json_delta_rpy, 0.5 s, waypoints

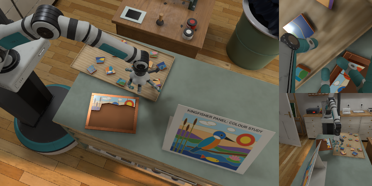R 692 202 55, 0 0 -100, -25 -97 0, 52, tips 0 -35 147, 112 -36 129, 18 24 146, -22 30 147, -112 -36 129. Base. Camera 847 -333 1113, -12 42 -90, 94 35 4

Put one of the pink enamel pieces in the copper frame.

{"arm": {"position": {"x": 0.1, "y": 1.0, "z": -0.3}, "rotation": {"roll": -0.1, "pitch": 0.0, "yaw": 0.0}, "thumb": {"thumb_x": 0.0, "thumb_y": -0.1, "thumb_z": 0.5}, "index": {"index_x": -0.1, "index_y": 0.0, "index_z": 0.1}, "middle": {"middle_x": 0.1, "middle_y": 0.1, "middle_z": 0.0}, "ring": {"ring_x": 0.6, "ring_y": -0.1, "ring_z": -0.1}}, "base": {"forward": 1.0, "left": 87.7, "turn_left": 0.2}}
